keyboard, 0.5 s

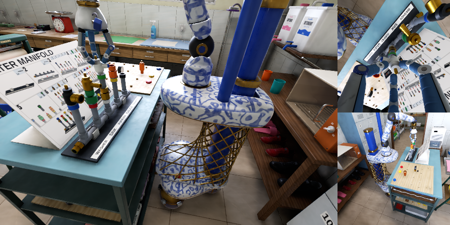R -235 170 539, -4 100 0, -100 -4 -4, 29, tips 0 -22 146, 20 11 147, -20 11 146. Base. Camera 1235, 3 58 82, 100 -6 0

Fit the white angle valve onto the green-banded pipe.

> x11 thumb 0 3 0 index -1 0 0 middle 8 -4 0
